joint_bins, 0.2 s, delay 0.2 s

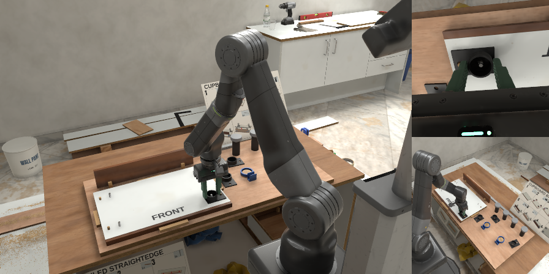R joints -25 39 105 0 36 25, 450 114 883, 0 0 -100, 0 100 0, 41. Torso joints 479. Base. Camera -508 520 1671, 81 -33 -48, -39 -92 -3

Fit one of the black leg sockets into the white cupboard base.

128 126 128 128 130 128 129 128 128 128 128
